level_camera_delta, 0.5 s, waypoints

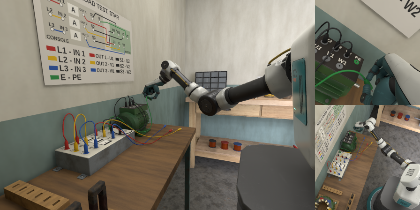R -51 125 932, -20 98 1, -90 -19 40, 1, tips 17 35 106, 19 57 108, 7 45 63, -10 43 56, -22 42 51. Base. Camera 306, 0 17 99, 100 2 0

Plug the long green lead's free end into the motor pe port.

R461484495467522518499t501507496i501494497m500500500r500500500l500500500 B500500500
